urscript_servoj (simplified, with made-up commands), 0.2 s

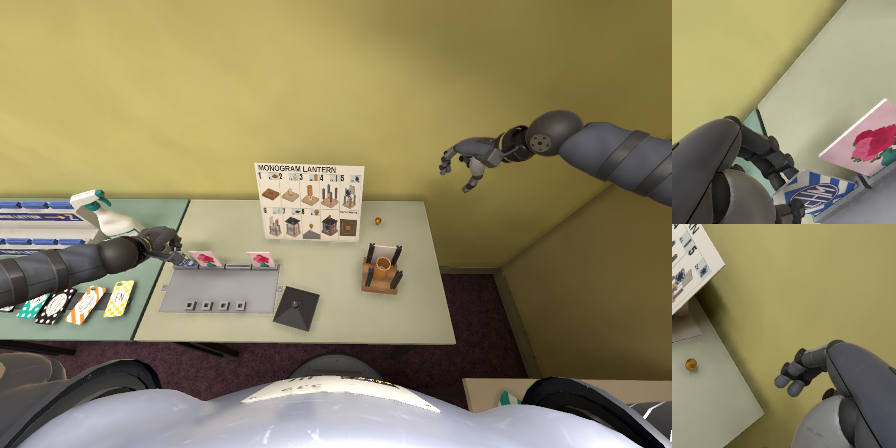R joints 85 63 -97 99 80 -43 9, 575 -280 291, 0 0 -100, 87 50 0, 55, tips 15 12 124, 24 82 126, 7 82 125, -10 40 66, -21 39 59. L joints 44 80 -89 101 14 -32 70, 436 484 101, -1 21 -98, -100 -2 0, 13, tips 15 -32 125, 24 -61 126, 6 -60 125, -10 -41 66, -21 -39 60. Torso joints 787. Base. Camera 121 3 757, 55 2 -84, 4 -100 0
right: servoj([1.4878, 1.1060, -1.6850, 1.7351, 1.4019, -0.7507, 0.1642])
right: rq_move(109)
right: set_thumb([0.015, 0.012, 0.124])
right: set_index([0.024, 0.082, 0.126])
right: set_middle([0.007, 0.082, 0.125])
right: set_ring([-0.010, 0.040, 0.066])
right: set_little([-0.021, 0.039, 0.059])
left: servoj([0.7622, 1.4001, -1.5473, 1.7663, 0.2499, -0.5662, 1.2171])
left: rq_move(220)
left: set_thumb([0.015, -0.032, 0.125])
left: set_index([0.024, -0.061, 0.126])
left: set_middle([0.006, -0.060, 0.125])
left: set_ring([-0.010, -0.041, 0.066])
left: set_little([-0.021, -0.039, 0.060])
set_torso([0.787])
set_base([0.000, 0.000, 0.0000])

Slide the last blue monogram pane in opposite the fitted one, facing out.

right: set_middle([0.007, 0.081, 0.125])
right: set_little([-0.022, 0.039, 0.059])
left: servoj([0.7587, 1.3961, -1.5466, 1.7614, 0.2445, -0.5641, 1.2226])
left: rq_move(246)
left: set_thumb([0.015, -0.037, 0.125])
left: set_index([0.024, -0.054, 0.126])
left: set_middle([0.006, -0.055, 0.125])
set_base([0.000, 0.000, 0.0001])
